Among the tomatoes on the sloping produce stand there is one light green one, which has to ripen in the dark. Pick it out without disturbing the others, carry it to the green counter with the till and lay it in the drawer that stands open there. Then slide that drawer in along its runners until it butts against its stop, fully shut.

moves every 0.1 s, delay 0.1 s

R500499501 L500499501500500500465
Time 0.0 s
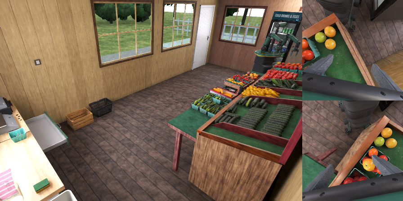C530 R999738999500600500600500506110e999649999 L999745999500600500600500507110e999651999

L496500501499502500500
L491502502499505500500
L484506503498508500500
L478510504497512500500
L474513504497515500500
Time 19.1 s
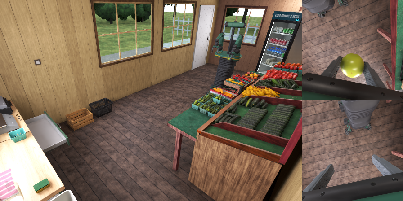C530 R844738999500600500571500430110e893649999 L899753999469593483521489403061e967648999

B572484501
B572484500
B572484500
B571484500
B571485500
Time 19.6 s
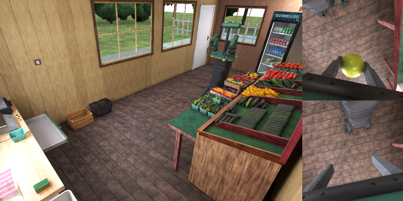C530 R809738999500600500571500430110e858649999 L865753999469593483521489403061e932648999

B570485501
B569485501
B568485500
B567485500
B566485501
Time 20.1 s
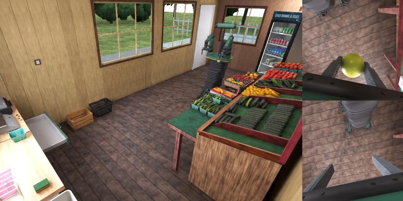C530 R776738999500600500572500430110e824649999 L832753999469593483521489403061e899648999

B564486501
B562486500
B561486500
B559487500
B556488500
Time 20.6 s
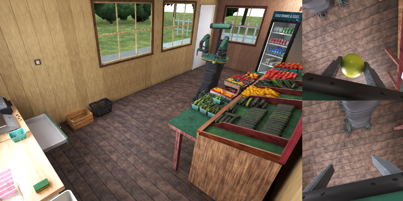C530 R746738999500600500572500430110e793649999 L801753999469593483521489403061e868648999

L501498501 B554488500
B552488501
B550489501
B547490500
B544490500
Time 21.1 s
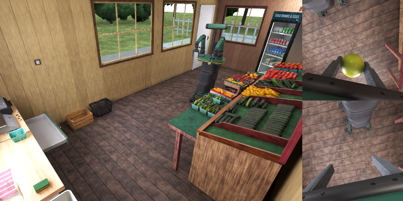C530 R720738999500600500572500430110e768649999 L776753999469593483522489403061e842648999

B541491500
B538492500
B535492500
B532493500
B529494500
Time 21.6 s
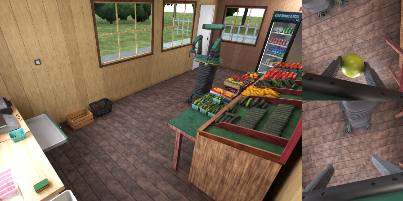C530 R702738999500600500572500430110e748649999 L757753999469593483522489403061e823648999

B526494500
B522495500
B519496501
B515496501
B512497500
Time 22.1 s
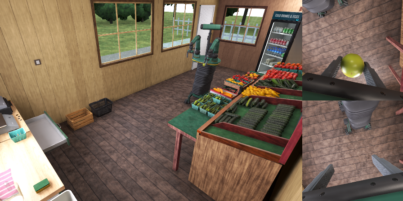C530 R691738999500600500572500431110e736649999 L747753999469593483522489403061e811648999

B509498500
B505499500
hold
B502500500
B505499500
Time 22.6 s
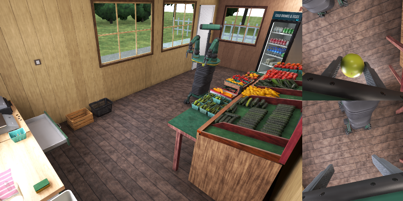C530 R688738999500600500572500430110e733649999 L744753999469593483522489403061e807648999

B509498500
B513497500
B516496500
B519496500
B523495500
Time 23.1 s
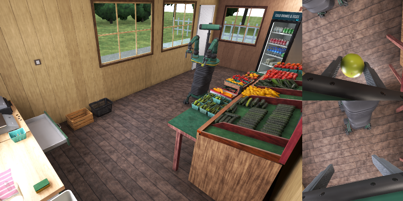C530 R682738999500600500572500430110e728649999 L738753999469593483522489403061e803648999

B526494500
B529493500
B533493500
B536492500
B539491500
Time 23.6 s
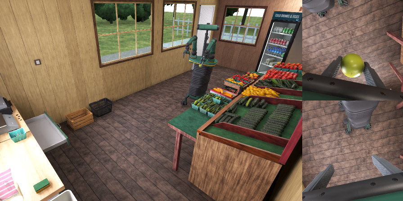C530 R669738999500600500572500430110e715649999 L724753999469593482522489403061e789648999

B542491499
B544490499
B547489500
B550489500
B552489500
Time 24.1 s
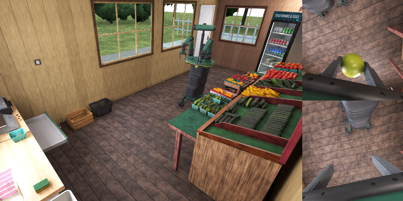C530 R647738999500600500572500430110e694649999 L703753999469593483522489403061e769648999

B554488500
B557487500
B559487500
B561486500
B563486500
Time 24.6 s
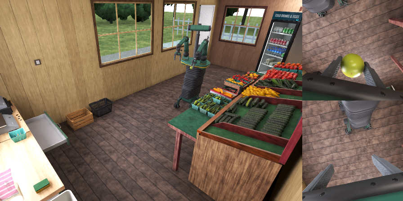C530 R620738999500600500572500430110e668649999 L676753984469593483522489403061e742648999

B565486500
B566485500
B567485500
B568485500
B569484500
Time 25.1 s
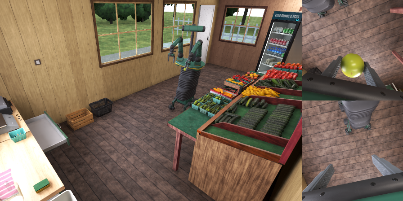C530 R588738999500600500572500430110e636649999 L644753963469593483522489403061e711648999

B570484500
B571484499
B572484499
B572484500
B572484500
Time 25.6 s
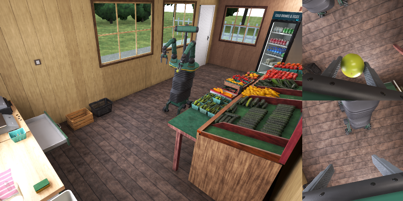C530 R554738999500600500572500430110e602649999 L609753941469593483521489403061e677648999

B572484500
B572484500
B572484500
B571484500
B570484500
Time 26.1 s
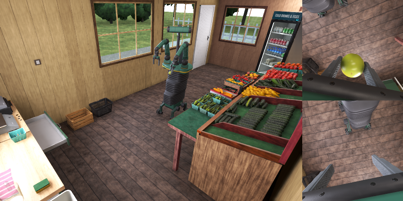C530 R519738984500600500572500430110e567649999 L575753918469593483521489403061e642648984

B569484500
B569485500
B567485500
B566485500
B564486500
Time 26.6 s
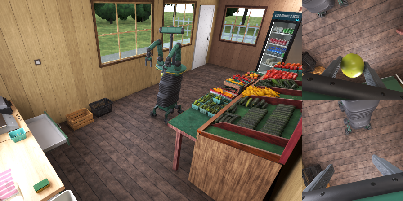C530 R486738963500600500572500430110e534649999 L541753896469593483521489403061e608648962

B563486499
B561486499
B559487500
B557488500
B555488500
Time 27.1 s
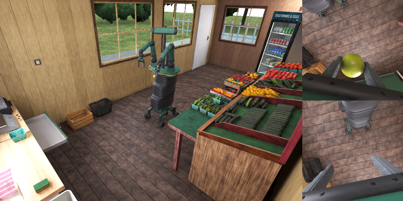C530 R456738943500600500572500430110e504649999 L512753877469593483521489403061e578648943

B552488500
B549489500
B547489500
B545490500
B542491500
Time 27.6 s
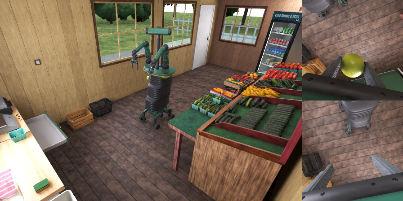C530 R432738928500600500572500430110e479649990 L487753861469593483521489403061e553648926

B538491500
B535492500
B533493500
B530493500
B526494500
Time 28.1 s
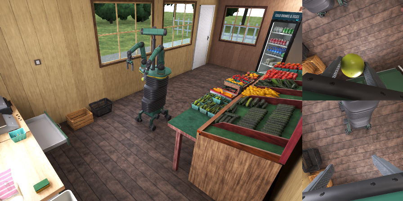C530 R414738916500600500572500430110e461649978 L470753850469593483521489403061e535648914

B522495500
B519496500
B516496500
B513497500
B509498500
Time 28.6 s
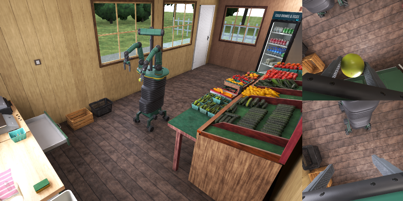C530 R405738910500600500572500430110e450649971 L460753843469593483521489403061e525648908

B505499500
hold
hold
hold
hold
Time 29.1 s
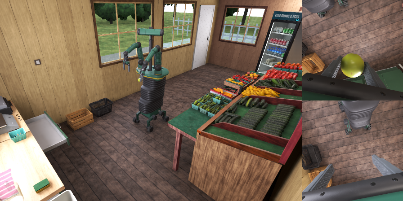C530 R403738909500600500572500430110e448649970 L459753842469593483521489403061e522648906

hold
hold
B502499500
B506499500
B510498500
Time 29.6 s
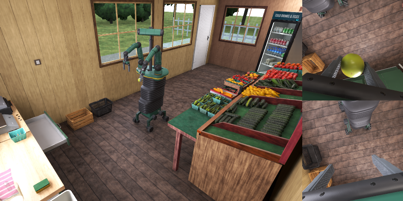C530 R403737909500600500572500430110e448649970 L458752842469593483521489403061e522648906

B514496500
B518495500
B521494499
B525493499
B529493500
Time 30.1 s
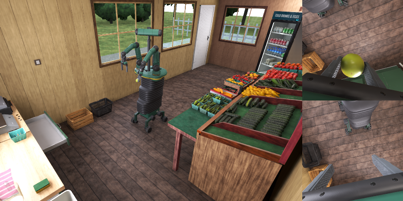C530 R394738903500600500571500430110e440649965 L450753837469593483521489403061e515648901

B533492500
B536491499
B540490499
B543489499
B546488499
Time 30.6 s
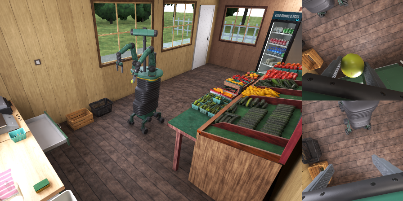C530 R376738893500600500571500430110e424649955 L432753826469593483521489403061e498648891

B548487499
B551486499
B555486499
B557485499
B559485499
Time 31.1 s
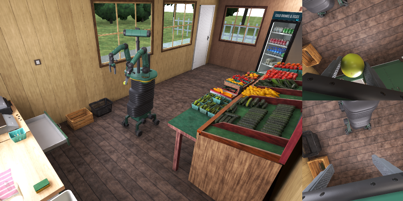C530 R351737878500600500571500430110e399649940 L406752811469593483521489403061e473648876

B561484499
B563484499
B565483499
B567483499
B568482499
